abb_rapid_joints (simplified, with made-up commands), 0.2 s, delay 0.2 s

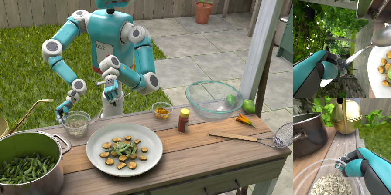R joints 77 9 -114 84 -164 73 8, 432 19 64, 64 52 -56, 52 -83 -17, 0, tips 10 27 81, 14 33 83, 2 32 82, -9 29 80, -18 30 72. L joints 41 33 -25 118 -9 -101 21, 404 241 213, 23 55 -80, -91 -17 -38, 0, tips 8 -31 78, 13 -25 74, 3 -22 51, -7 -26 68, -13 -25 36. Torso joints 462. Camera 1240 726 919, -76 -33 -57, -43 90 6
T_ROB_R: MoveAbsJ [77.1,9.1,-114.1,83.7,-164.5,73.2,8.2], v10, fine, tool0;
T_ROB_R: g_MoveTo 0.0;
T_ROB_R: Set_thumb [10.1,27.1,81.1];
T_ROB_R: Set_index [14.0,33.1,82.8];
T_ROB_R: Set_middle [2.1,32.0,82.1];
T_ROB_R: Set_ring [-8.9,29.3,80.4];
T_ROB_R: Set_little [-17.6,29.9,72.4];
T_ROB_L: MoveAbsJ [40.7,33.3,-24.8,117.6,-9.4,-100.6,20.5], v10, fine, tool0;
T_ROB_L: g_MoveTo 0.0;
T_ROB_L: Set_thumb [7.7,-30.9,78.3];
T_ROB_L: Set_index [13.1,-25.3,73.6];
T_ROB_L: Set_middle [3.1,-22.5,50.5];
T_ROB_L: Set_ring [-7.2,-26.2,67.7];
T_ROB_L: Set_little [-13.5,-24.8,35.8];
Set_torso [462.2];

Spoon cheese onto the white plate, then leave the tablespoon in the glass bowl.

T_ROB_R: MoveAbsJ [77.0,9.1,-114.2,83.6,-164.5,73.1,8.3], v10, fine, tool0;
T_ROB_R: Set_thumb [15.9,60.0,55.1];
T_ROB_R: Set_index [11.0,5.1,60.8];
T_ROB_R: Set_middle [3.6,23.9,77.1];
T_ROB_R: Set_ring [-7.5,25.7,78.5];
T_ROB_R: Set_little [-17.5,29.8,72.6];
T_ROB_L: MoveAbsJ [46.6,23.5,-22.1,109.0,-4.5,-112.3,22.6], v200, fine, tool0;
T_ROB_L: Set_thumb [15.4,-51.0,66.4];
T_ROB_L: Set_index [11.4,-14.0,62.9];
T_ROB_L: Set_middle [3.7,-21.8,57.8];
T_ROB_L: Set_ring [-8.1,-19.9,59.9];
